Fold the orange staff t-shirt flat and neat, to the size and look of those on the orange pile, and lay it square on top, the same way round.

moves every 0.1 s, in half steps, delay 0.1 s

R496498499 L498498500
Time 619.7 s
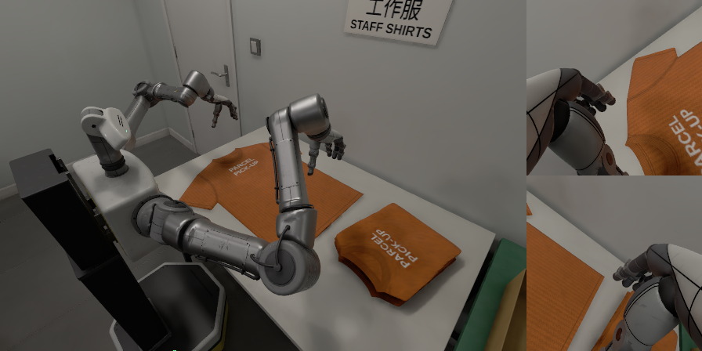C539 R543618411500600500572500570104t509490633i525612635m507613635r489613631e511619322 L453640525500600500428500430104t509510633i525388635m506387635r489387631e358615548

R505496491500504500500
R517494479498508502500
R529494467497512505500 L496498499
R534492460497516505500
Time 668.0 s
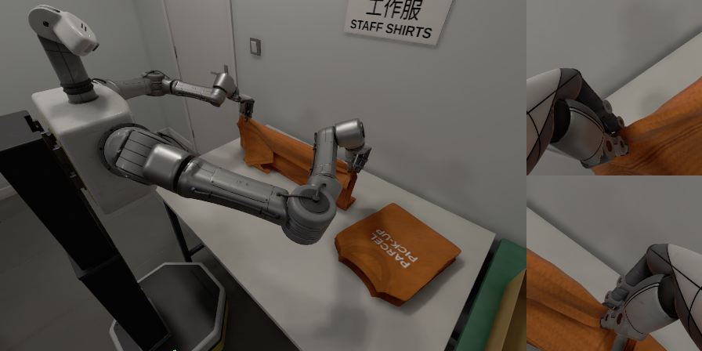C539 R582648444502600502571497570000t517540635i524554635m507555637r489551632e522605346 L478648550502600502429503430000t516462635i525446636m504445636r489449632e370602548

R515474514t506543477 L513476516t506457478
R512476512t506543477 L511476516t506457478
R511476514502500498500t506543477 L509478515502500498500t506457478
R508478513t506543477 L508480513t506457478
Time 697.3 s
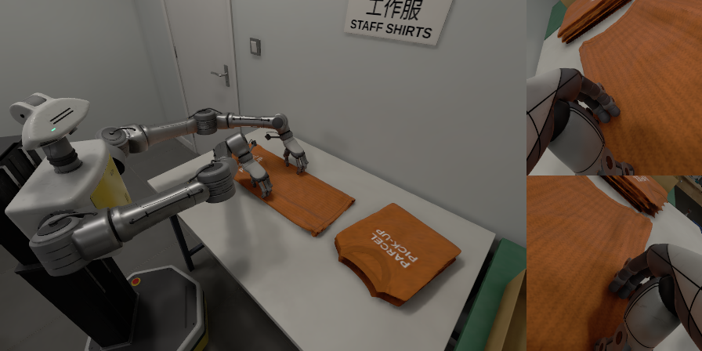C539 R495692463504600502570499428061t512512634i525590635m506590635r489590632e462623394 L533692501501600499430501572062t512488634i525410635m507410635r489410632e431634514

R497498496500500500500
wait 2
R498500498 L498502498
R498504498 L497504496
R498506498 L495506497
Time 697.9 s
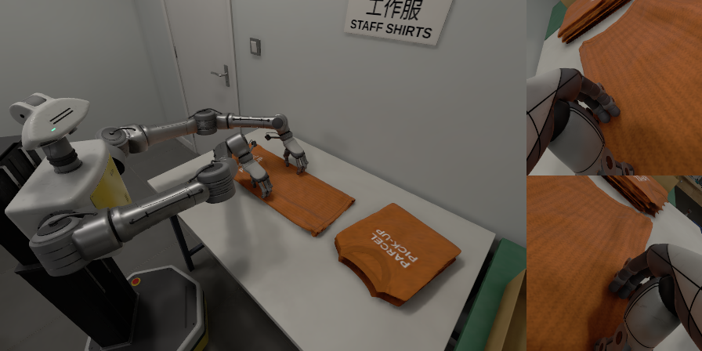C539 R495693463503600502570499428061t512512634i525590635m506590635r489590632e462624394 L534693501501600499430501572062t512488634i525410635m507410635r489410632e431635514

R500506498 L495506497
R500504498 L498506498
R499504496 L497506496
R499506496r500501500 L497506496
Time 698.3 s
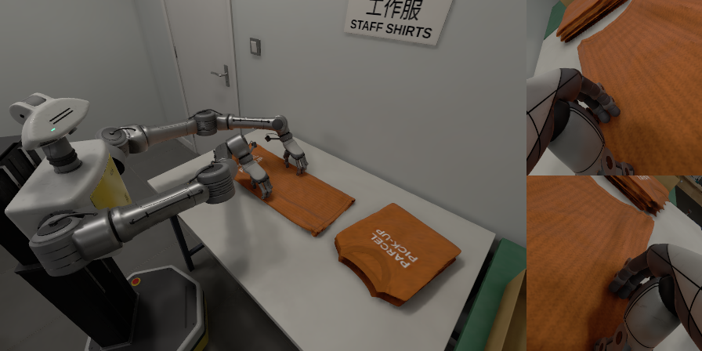C539 R495694463503600502570499428061t512512634i525590635m506590635r489590632e461625395 L534694501501600499430502572062t512488634i525410635m507410635r489410632e431636513

R500506498 Lm499500501
Lt500499500
Rr500501499
L498506498
R500506498
Lm500499500
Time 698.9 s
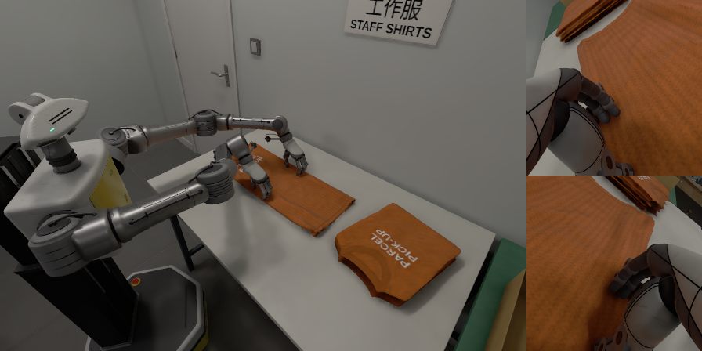C539 R495694463504600502570499428061t512512634i525590635m506590635r489591631e461625395 L533694501501600499430502572062t512489634i525411635m506411635r489410632e431636513

R498504498 L498504498i501500500
Ri501500501r500500501
Lt500498500
Rm501500500
Rt500499500 Li500499500
Rr499500500 Lm500498501
hold
R500504498i500499500
Ri500499499m500500501
Rt500501500m500499501r500498500 L496504499t500497500i500502500m500501500r500502500
R498504500t501505500i500497499m500495500r500495500 L494506501t501495500i500505500m500505500r500505500
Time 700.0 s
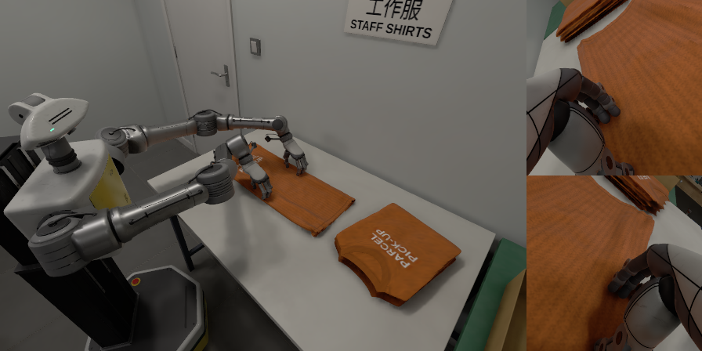C539 R495694463504600502570499428061t512512634i525589636m507590635r488590631e461625395 L534694501501600499430502572062t512488634i525410635m507410635r489410632e431636513

R496504501i500495500
R494504503m500495500r500495500 L492504503t501495500i500505500m500505500r500505500
R494504503t501504500i500495500m500495500r500495500 L492504503i500505500m500505500r500505500
R492504503t501504500i500495500m500495500r500495500 L492506503t501496500i500505500m500505500r500506500
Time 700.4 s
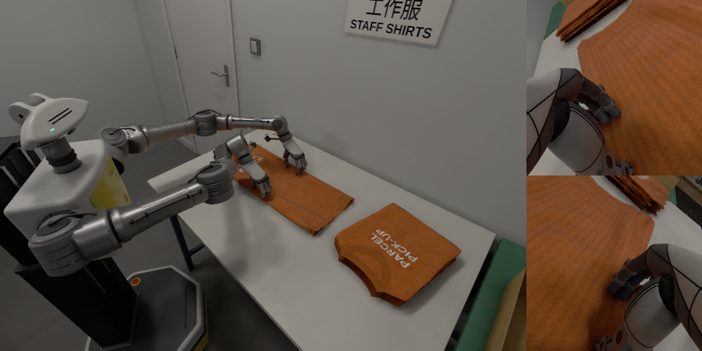C539 R494694464504600502570499428055t513515634i525585635m507586635r488585631e461625395 L533694502501600499430502572055t513485634i525414635m507414635r489415632e430636514

R492504503t501504500i500495500m500495500r500495500 L492506503t501496500i500505500m500505500r500506500
R492504503t501504500i500495500m500495500r500495500 L492506503t501496500i500505500m500505500r500506500
R494504503t501504500i500495500m500496500r500495500 L490506504t501496500i500505500m500505500r500506500
R494504503t501504500i500495500m500496500r500495500 L490506504t501496500i500505500m500505500r500506500
